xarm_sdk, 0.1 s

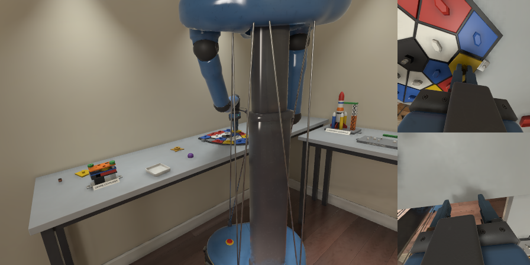R 411 -291 67, 0 0 -100, 53 -85 0, 66. L 558 -41 38, 0 0 -100, 74 -67 0, 12. Base. Camera -934 365 445, 96 -8 -26, -10 -99 -8
right.set_servo_cartesian([410.7, -291.3, 66.6, 179.8, -0.1, 32.1])
right.set_gripper_position(599)
left.set_servo_cartesian([557.9, -41.0, 37.7, 179.7, -0.1, 47.7])
left.set_gripper_position(105)
base.move(0.0, 0.0, 0.0)

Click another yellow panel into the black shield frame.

right.set_servo_cartesian([410.6, -291.0, 66.7, 179.8, -0.1, 32.1])
left.set_servo_cartesian([559.7, -39.8, 35.9, 179.7, -0.1, 48.0])
left.set_gripper_position(0)
